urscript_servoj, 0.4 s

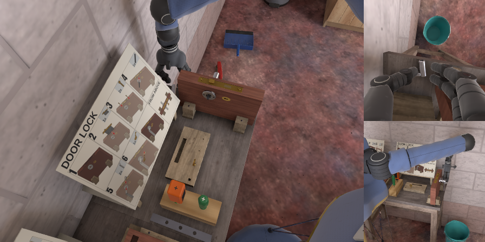R joints 100 38 -124 90 -62 10 -64, 820 -310 867, -3 3 -100, -90 -43 2, 27, tips 0 -26 177, 15 24 178, -15 24 178. Torso joints 761. Base. Camera 355 164 1769, 32 -34 -89, -79 -62 -5
servoj([1.7392, 0.6640, -2.1664, 1.5624, -1.0818, 0.1723, -1.1245])
rq_move(209)
set_thumb([0.000, -0.026, 0.177])
set_index([0.015, 0.024, 0.178])
set_middle([-0.015, 0.024, 0.178])
set_torso([0.761])
set_base([0.000, 0.000, 0.0000])

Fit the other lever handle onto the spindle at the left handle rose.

servoj([1.7402, 0.6443, -2.1912, 1.5899, -1.0568, 0.1144, -1.2360])
set_thumb([0.000, -0.025, 0.177])
set_base([0.000, 0.000, 0.0002])
